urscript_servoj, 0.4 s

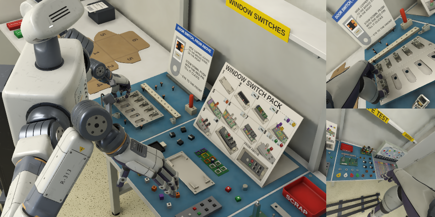R joints 16 88 39 124 98 -105 34, 349 -394 546, 0 0 -100, 100 0 0, 96, tips 15 -12 123, 21 106 124, 4 106 125, -13 107 122, -28 104 102. L joints -41 6 56 110 42 -50 -9, 162 579 32, 3 2 -100, -76 -64 -3, 19, tips 15 -23 124, 15 -70 125, 7 -44 69, -10 -41 62, -22 -41 56. Torso joints 829. Base. Camera 423 -1174 1392, -4 78 -63, 100 5 0
servoj([0.2736, 1.5296, 0.6731, 2.1662, 1.7107, -1.8405, 0.5936]) # right
rq_move(0) # right
set_thumb([0.015, -0.012, 0.123]) # right
set_index([0.021, 0.106, 0.124]) # right
set_middle([0.004, 0.106, 0.125]) # right
set_ring([-0.013, 0.107, 0.122]) # right
set_little([-0.028, 0.104, 0.102]) # right
servoj([-0.7115, 0.1053, 0.9758, 1.9269, 0.7337, -0.8803, -0.1646]) # left
rq_move(205) # left
set_thumb([0.015, -0.023, 0.124]) # left
set_index([0.015, -0.070, 0.125]) # left
set_middle([0.007, -0.044, 0.069]) # left
set_ring([-0.010, -0.041, 0.062]) # left
set_little([-0.022, -0.041, 0.056]) # left
set_torso([0.829])
set_base([0.000, 0.000, 0.0000])

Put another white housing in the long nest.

servoj([-0.7198, 0.1079, 0.9814, 1.9419, 0.7405, -0.8907, -0.1608]) # left
rq_move(206) # left
set_middle([0.006, -0.044, 0.074]) # left
set_ring([-0.010, -0.041, 0.065]) # left
set_little([-0.022, -0.041, 0.057]) # left
